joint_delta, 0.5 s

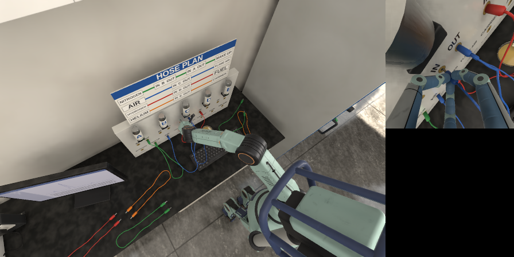R joints -24 39 81 118 -32 68, 677 192 175, 64 -18 -74, -77 -12 -63, 7, tips 0 -8 141, 13 5 143, -11 7 143. Torso joints 268. Base. Camera 164 454 1216, 39 -26 -89, -53 -85 1

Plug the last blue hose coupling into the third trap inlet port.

R503508488504500493493t500503498i485494492m513491493 B500500500
